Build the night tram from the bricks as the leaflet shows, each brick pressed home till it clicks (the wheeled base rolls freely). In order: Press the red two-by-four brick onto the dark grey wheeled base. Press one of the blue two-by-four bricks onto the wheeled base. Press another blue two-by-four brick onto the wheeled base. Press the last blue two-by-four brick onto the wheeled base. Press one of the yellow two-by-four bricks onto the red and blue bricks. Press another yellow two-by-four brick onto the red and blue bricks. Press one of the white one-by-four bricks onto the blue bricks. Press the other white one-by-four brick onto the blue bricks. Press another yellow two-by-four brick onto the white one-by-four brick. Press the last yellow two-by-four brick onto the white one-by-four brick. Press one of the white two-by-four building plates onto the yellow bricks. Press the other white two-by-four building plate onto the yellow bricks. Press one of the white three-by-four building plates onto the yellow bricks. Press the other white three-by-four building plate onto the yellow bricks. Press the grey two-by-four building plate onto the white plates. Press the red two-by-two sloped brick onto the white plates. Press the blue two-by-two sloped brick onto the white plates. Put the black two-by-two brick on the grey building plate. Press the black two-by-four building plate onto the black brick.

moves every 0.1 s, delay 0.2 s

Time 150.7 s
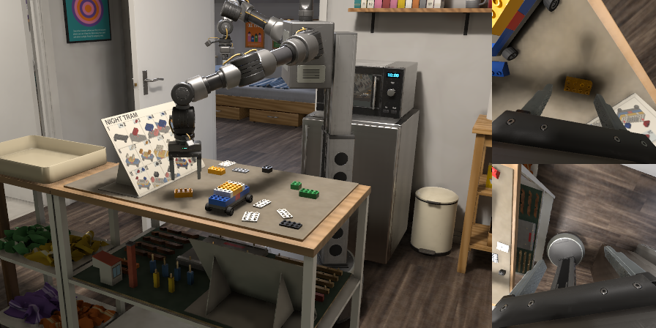C517 R477574869500600500498500600110e487495929 L448642666501600501401501489079e502548681

L500507500
L501503500
hold
hold
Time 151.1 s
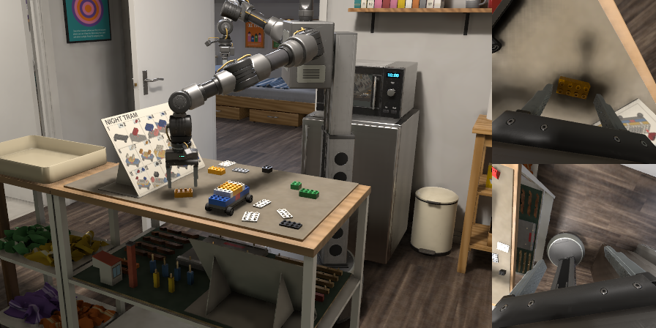C517 R477574869500600500498500600110e487494929 L445648667500600500401500485079e497553687

hold
L501502500500501500500
L501505500
L502510500500501500500
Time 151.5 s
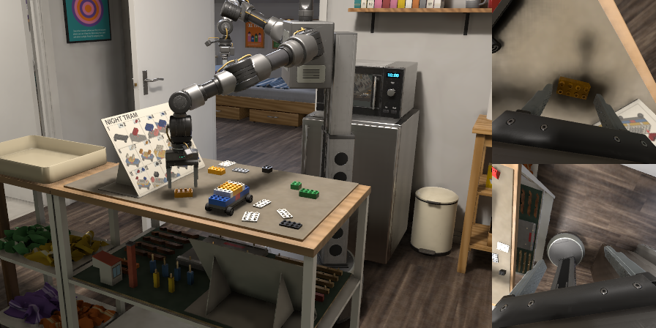C517 R477574869500600500498500600110e487494929 L445648666500600500401500486079e497553687

L501514500500501500500
L501513499
L500510500
L500505500
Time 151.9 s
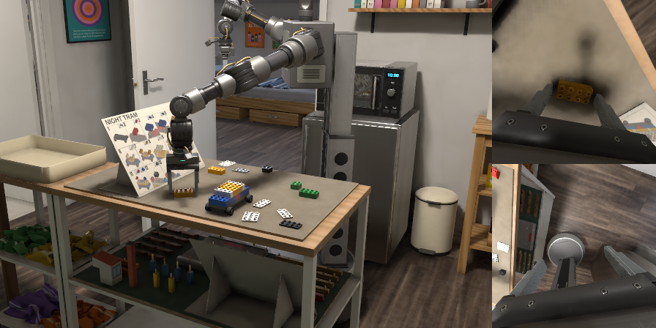C517 R477574869500600500498500600110e487494929 L446653666500600500401500487079e496556689

L500502500
hold
L500500500500500500474
hold
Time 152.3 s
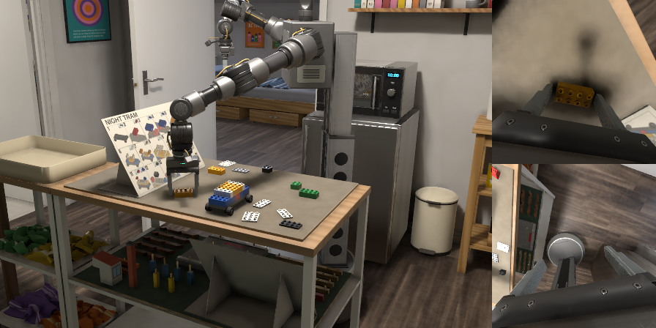C517 R477574869500600500498500600110e487494929 L446654666500600500401500487079e495558690

hold
hold
hold
hold
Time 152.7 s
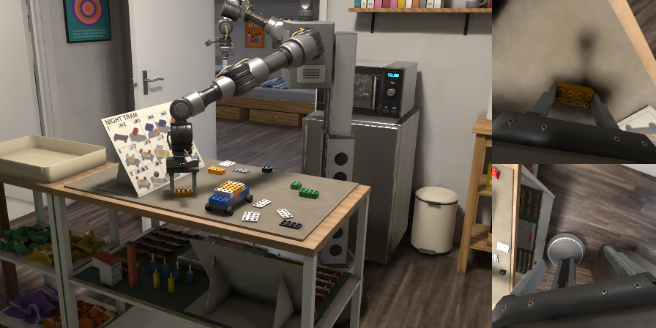C517 R477574869500600500498500600110e487494929 L446654666500600500401500487063e495558691

L501494500
L501487499500498500500
L503475496500493500500
L506465494500487500500
L510459489500480500500
L513459486500473500500e519475478
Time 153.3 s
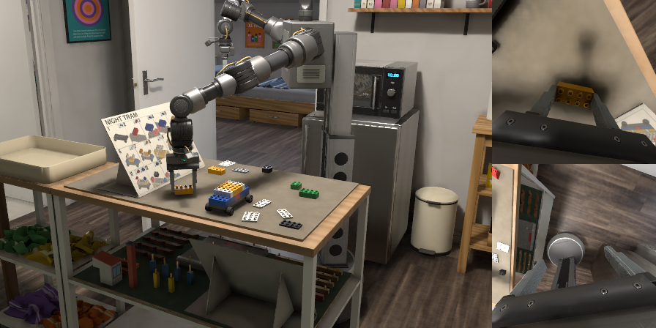C517 R477574869500600500498500600110e487494929 L446648665500600500402500481063e499552684

L517468482501466500500e518478481
L519479479501461499500e516483486
L520491477500458499500e514493489
L520497476500456500500e515499489
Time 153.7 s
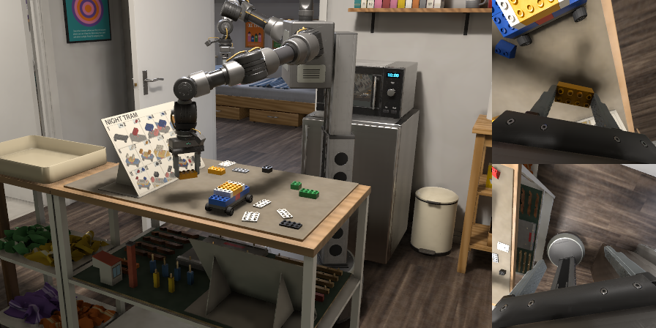C517 R477574869500600500498500600110e487494929 L451634660499600500414499450063e505545678

L521499476500456500500e515498490
L522500475500456500500
L521500476500456500500
L521500476500455500500
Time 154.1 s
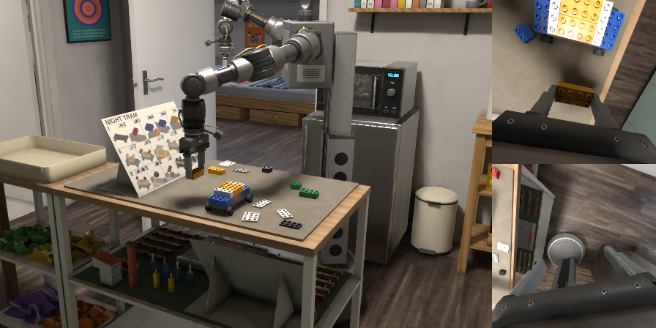C517 R477574869500600500498500600110e487494929 L460632649500600500464500407063e513543672

L520500477500456500500
L521500476500455500500
L520500476500457500500
L520500477500458500500e504499497
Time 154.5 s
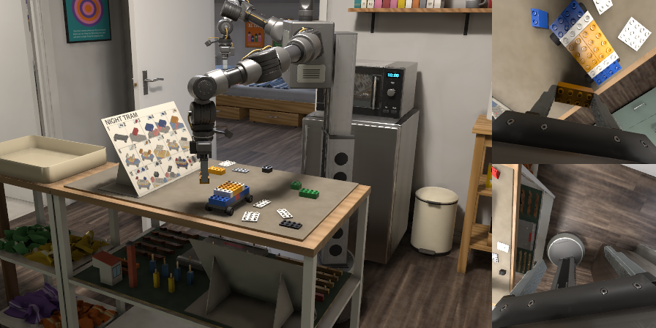C517 R477574869500600500498500600110e487494929 L467632641500600500519500402063e516544670

L518500480499462500500e505498497
L515499483499468500500e503498497
L511500487500476500500e500500501
L508502491500483500500e497503501
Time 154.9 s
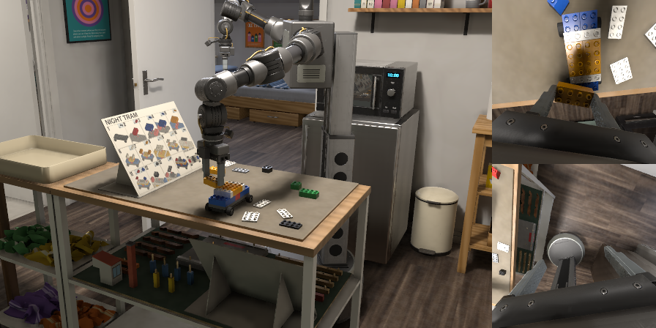C517 R477574869500600500498500600110e487494929 L475632631500600500570500428063e518544669

L504504495500490500500e497504502
L502506497500495500500e497504503
L501505499e497504502
L500503500
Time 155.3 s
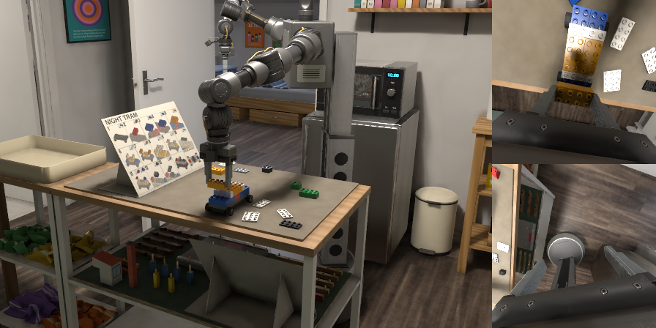C517 R477574869500600500498500600110e487494929 L479633627500600500586500450063e518545670

hold
hold
hold
hold
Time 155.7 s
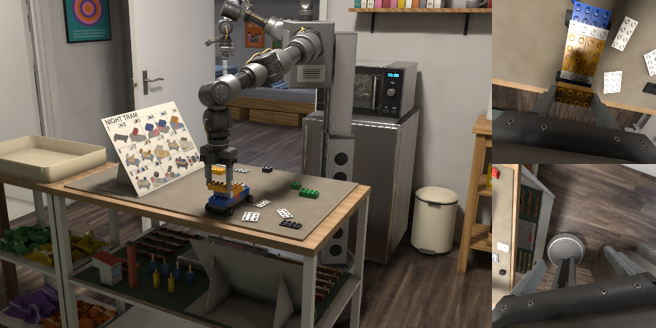C517 R477574869500600500498500600110e487494929 L479634627500600500587500451063e517546670

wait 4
L501506501
L501511502500499500500
L501513502
L501512502
L500509502
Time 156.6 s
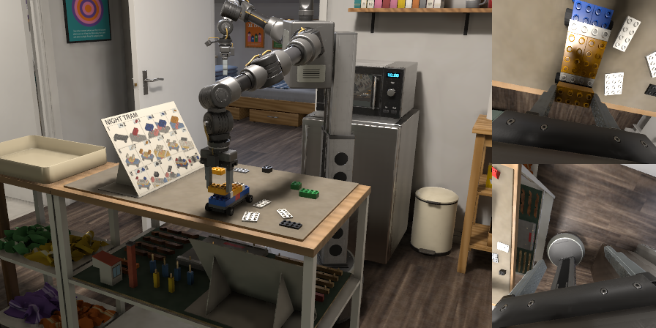C517 R477574869500600500498500600110e487494929 L479637627500600500587500451063e517548671

L500506501
L502503500
L503501499
hold
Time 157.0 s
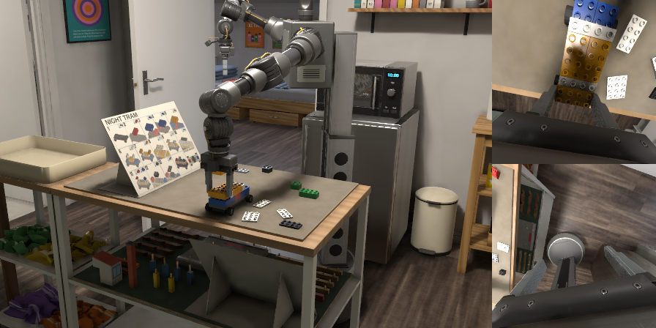C517 R477574869500600500498500600110e487494929 L479641628500600500587500451063e516550671

L501501499
L500504500
L499507501
L499510501
